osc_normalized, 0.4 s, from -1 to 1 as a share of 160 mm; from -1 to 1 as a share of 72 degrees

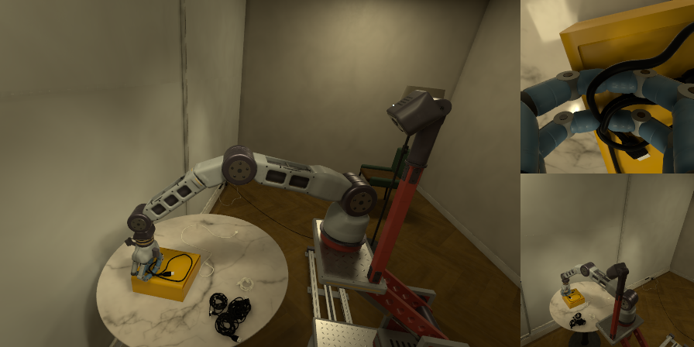R 939 174 82, 0 1 -100, -20 -98 -1, 0, tips 18 -5 131, 18 5 131, -18 5 128, -18 -14 129. Base. Camera 499 826 835, 8 -92 -39, -99 -13 9

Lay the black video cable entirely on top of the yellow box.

[0.000, 0.000, 0.000, 0.000, 0.000, 0.000, 0.19, 0.000, -0.218, 0.056, 0.000, 0.266, 0.073, 0.000, 0.237, 0.068, 0.000, -0.190, 0.064, 0.000, 0.000, 0.000]
